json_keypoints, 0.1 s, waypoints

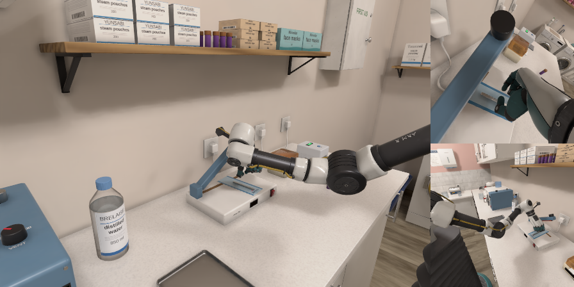R 453 -583 998, 14 -11 -98, -64 -77 -1, 6, tips 18 31 106, 18 61 108, 6 43 74, -10 40 66, -22 39 59. Camera 557 311 1429, 1 -95 -32, -100 -1 1
{"arm": {"points": [435.4, -569.5, 1116.0, 460.9, -572.6, 998.1, 444.4, -592.6, 997.9], "thumb": [17.6, 31.2, 106.1], "index": [18.0, 61.0, 107.9], "middle": [6.4, 43.3, 73.9], "ring": [-9.7, 39.7, 65.6], "little": [-21.6, 39.2, 59.2]}}

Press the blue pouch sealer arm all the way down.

{"arm": {"points": [416.1, -568.4, 1211.4, 456.4, -572.2, 1098.0, 449.2, -590.9, 1097.9], "thumb": [17.6, 37.0, 106.2], "index": [18.9, 51.4, 108.0], "middle": [6.4, 43.8, 73.6], "little": [-21.4, 39.1, 59.3]}}
